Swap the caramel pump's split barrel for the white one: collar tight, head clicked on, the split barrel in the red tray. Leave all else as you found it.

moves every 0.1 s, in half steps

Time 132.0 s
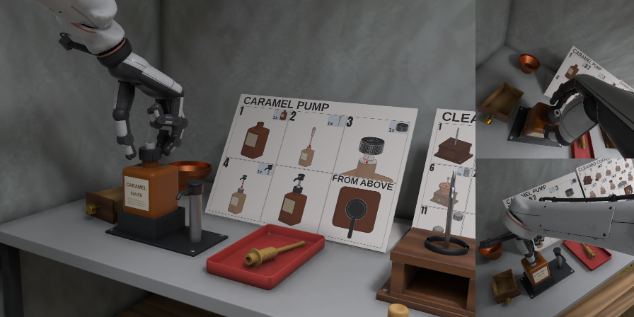C513 R454559520500600498574501567055t522529676i534605678m509605677r486558593l469555584e408475395

R503498497502452500500
R505498497502454500500
R505498497502454500500
R505498497502454500500
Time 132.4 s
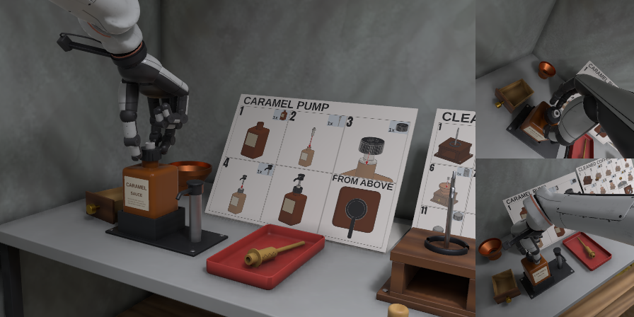C513 R454559520500600499545501590055t522529676i534605678m509605677r486557594l470555585e408475394

R503498497502454500500
R502500498502456502500
R502500498500454502500
R502500498500450502500
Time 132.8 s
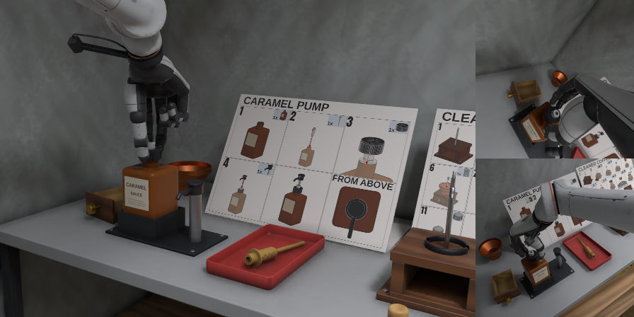C513 R454559519501600500507500600055t522529676i534605678m509605677r486557594l470555585e410475397

R502498498502446502500
R502500498500446502500
R502500498500438502500
R502502498497430503500
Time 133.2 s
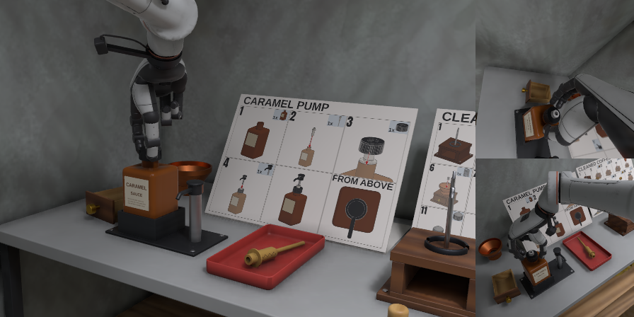C513 R454559520502600501464500593055t522529676i534605678m509605677r486557594l470555585e415476405

R502500498497424503500t500503500i500496500m500497500
R502500498498416502500t500509500i500490500m500491500
R502500498497418503500t500506500i500494500m500493500
R502502500495444503500t500509499i499496499m500497499r500500498l500500499
